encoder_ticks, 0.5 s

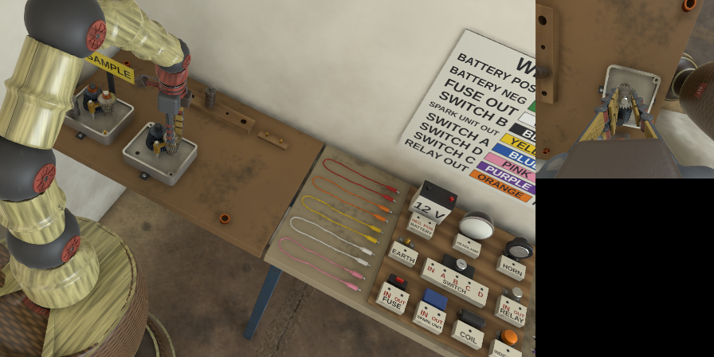R joints -7 1 35 103 0 41 77, 506 57 120, 0 0 -100, -94 -34 0, 25. Torso joints 172. Base. Camera -192 -467 1169, 56 18 -81, 50 -85 16
1970,2062,2445,3215,2045,2513,2923,25,172,0,0,2048

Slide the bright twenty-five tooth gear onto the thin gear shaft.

1971,2063,2449,3217,2044,2506,2923,0,172,0,0,2048
